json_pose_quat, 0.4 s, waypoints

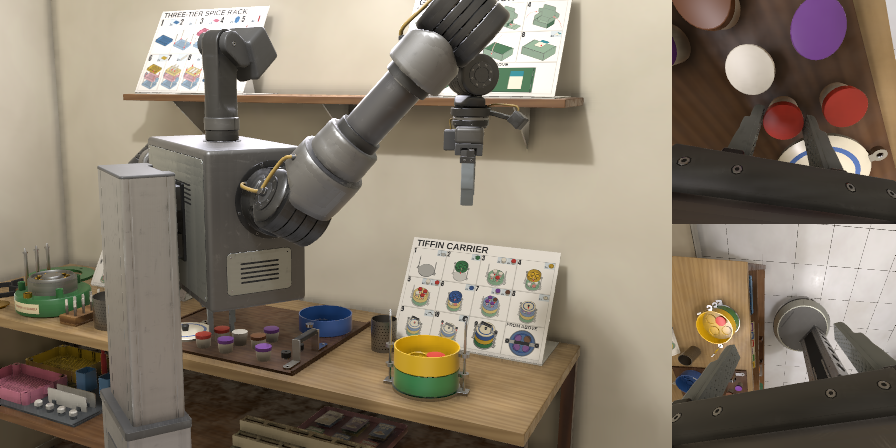R 414 -263 515, 0 0 -100, -64 -77 0, 110. L 240 564 43, 0 0 -100, -99 16 0, 46. Camera -431 -1314 715, 47 86 -19, 88 -48 0
{"right": {"position": [0.414, -0.263, 0.515], "rotation": [0.002, -0.940, 0.342, 0.001], "gripper": 0.110}, "left": {"position": [0.240, 0.564, 0.043], "rotation": [0.000, -0.649, 0.761, -0.002], "gripper": 0.046}}

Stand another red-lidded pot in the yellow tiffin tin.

{"right": {"position": [0.413, -0.263, 0.515]}, "left": {"position": [0.240, 0.564, 0.048], "rotation": [0.000, -0.651, 0.759, -0.002], "gripper": 0.032}}
